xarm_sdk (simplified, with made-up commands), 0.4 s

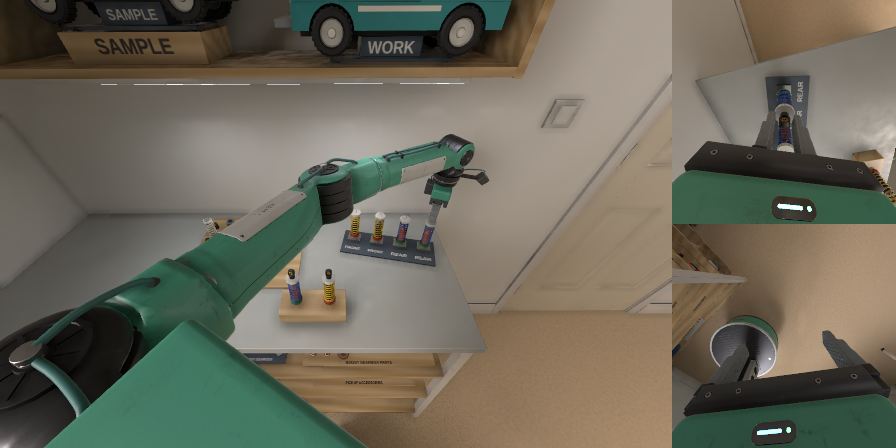R 413 -429 145, 0 0 -100, 0 -100 0, 110. L 796 89 163, -1 0 -100, -99 -12 1, 25. Base. Head 31 41. Camera 128 40 659, 64 38 -66, 51 -86 0
right.set_servo_cartesian([413.3, -429.0, 144.6, -179.9, 0.1, 0.1])
right.set_gripper_position(850)
left.set_servo_cartesian([796.3, 89.1, 162.8, 179.7, -0.1, -83.2])
left.set_gripper_position(191)
base.move(0.0, 0.0, 0.0)
head.move(30.7, 41.4)

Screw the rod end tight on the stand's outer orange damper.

right.set_servo_cartesian([413.3, -428.7, 144.8, -179.9, 0.1, 0.1])
left.set_servo_cartesian([796.3, 89.1, 162.9, 179.6, 0.0, -77.8])
left.set_gripper_position(0)
base.move(0.0, -0.1, 0.0)
head.move(30.5, 41.4)
